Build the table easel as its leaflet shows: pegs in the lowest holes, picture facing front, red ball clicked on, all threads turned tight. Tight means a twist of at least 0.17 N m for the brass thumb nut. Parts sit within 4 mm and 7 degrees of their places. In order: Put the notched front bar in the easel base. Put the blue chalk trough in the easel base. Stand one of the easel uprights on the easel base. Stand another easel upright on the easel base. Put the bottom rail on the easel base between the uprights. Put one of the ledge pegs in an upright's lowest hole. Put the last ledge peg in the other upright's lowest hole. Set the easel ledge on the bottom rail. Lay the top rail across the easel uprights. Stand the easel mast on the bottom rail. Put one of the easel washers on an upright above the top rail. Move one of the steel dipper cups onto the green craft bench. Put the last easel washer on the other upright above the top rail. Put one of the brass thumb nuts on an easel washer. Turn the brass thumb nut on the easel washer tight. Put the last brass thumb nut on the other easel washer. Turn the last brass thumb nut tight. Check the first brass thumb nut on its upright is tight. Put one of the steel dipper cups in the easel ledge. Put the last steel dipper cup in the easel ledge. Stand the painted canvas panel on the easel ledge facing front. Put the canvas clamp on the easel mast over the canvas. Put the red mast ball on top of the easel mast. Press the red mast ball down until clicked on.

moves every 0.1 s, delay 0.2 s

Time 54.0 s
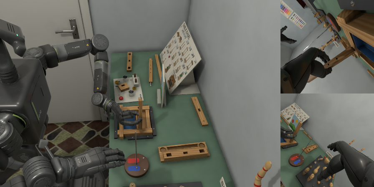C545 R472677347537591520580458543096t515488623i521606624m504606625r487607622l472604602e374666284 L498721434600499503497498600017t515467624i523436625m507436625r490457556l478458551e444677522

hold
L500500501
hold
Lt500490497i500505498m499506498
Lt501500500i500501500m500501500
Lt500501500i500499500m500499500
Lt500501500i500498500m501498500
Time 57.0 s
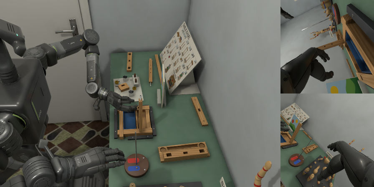C545 R471677347537591520580458543096t515488623i521606624m504606625r487607622l472604602e374666284 L492724460593528524470520593042t515482624i524425625m507425625r490460566l478461560e428679539

L513504543488488512500e478488516
L513504543488488512500e479488514
L513504543487488512500e480488512
L513505543487488513500e481488511
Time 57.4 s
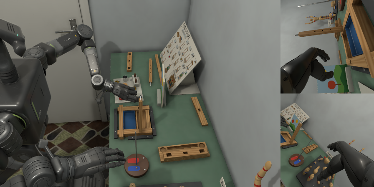C545 R471677347537591520580458543096t515488623i521606624m504606625r487607622l472604602e374666284 L496726477582547532451528583041t515482624i524425625m507425625r490460566l478461560e419676546

L514505543488488512500
L514504544488488512500
L514504544488488512500
L514505544487488513500
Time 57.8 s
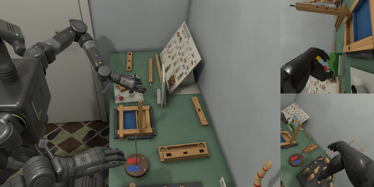C545 R471677347537591520580458543096t515488623i521606624m504606625r487607622l472604602e374666284 L501729493567565535434532568041t515482624i524425625m507425625r490460566l478461560e411671551

L514505543488489512500
L514505545488488512500e496486502
L513505544488488512500
L514505545488488513500
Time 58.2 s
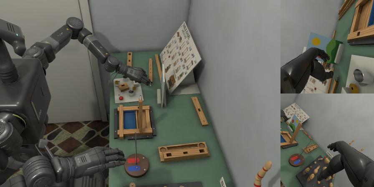C545 R471677347537591520580458543096t515488623i521606624m504606625r487607622l472604602e374666284 L506732510550581531419529551041t515482624i524425625m507425625r490460566l478461560e407668553

L514505545487488513500e504490498
L514505544488488512500e509493496
L512505540488489511500e511493495
L512505539489489511500e514492493
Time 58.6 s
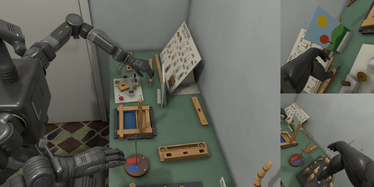C545 R471677347537591520580458543096t515488623i521606624m504606625r487607622l472604602e374666284 L510735528531592523408522533041t515482624i524425625m507425625r490460566l478461560e408663552

L512505539489489511500e514500493
L512505539489489511500e515510493
L512508540489489511500e518517491
L511511539489490510500
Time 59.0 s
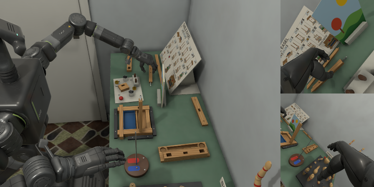C545 R471677347537591520580458543096t515488623i521606624m504606625r487607622l472604602e374666284 L514737543514598512402512516041t515482624i524425625m507425625r490460566l478461560e413661550

L508517528492493507500
L504522515495496504500
L502517504
L500508501
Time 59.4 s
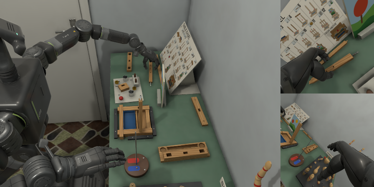C545 R472677348537591520580458543096t515488623i521606624m504606625r487607622l472604602e374665284 L517743555501600500400501504041t515482624i524425625m507425625r490460566l478461560e420668546

hold
hold
hold
hold
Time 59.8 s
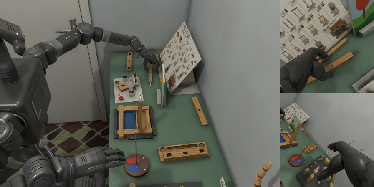C545 R472677347537591520580458543096t515488623i521606624m504606625r487607622l472604602e374665284 L518746556500600499400500503041t515482624i524425625m507425625r490460566l478461560e422672545

hold
L500499499
hold
L500499499
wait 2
L500505499
L500511499
